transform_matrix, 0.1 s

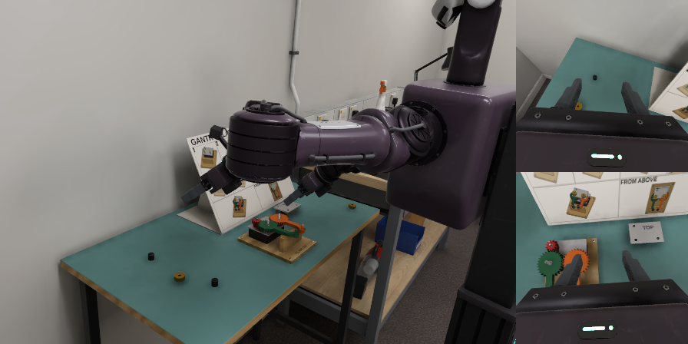R 447 29 116, 65 12 -75, 18 -98 0, 65. L 476 371 209, 70 32 -64, 42 -91 0, 65. Base. Camera -265 914 604, 66 -67 -35, -69 -72 6
right matrix: 0.741 0.181 0.647 0.447 0.137 -0.984 0.118 0.029 0.658 0.001 -0.753 0.116; gripper: 0.065
left matrix: 0.586 0.416 0.696 0.476 0.270 -0.909 0.317 0.371 0.764 0.002 -0.645 0.209; gripper: 0.065
base: 0.000 0.000 0.000

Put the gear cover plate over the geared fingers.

right matrix: 0.707 0.181 0.684 0.479 0.130 -0.984 0.125 -0.013 0.695 0.001 -0.719 0.097; gripper: 0.103
left matrix: 0.586 0.417 0.695 0.476 0.269 -0.909 0.318 0.371 0.765 0.001 -0.645 0.209
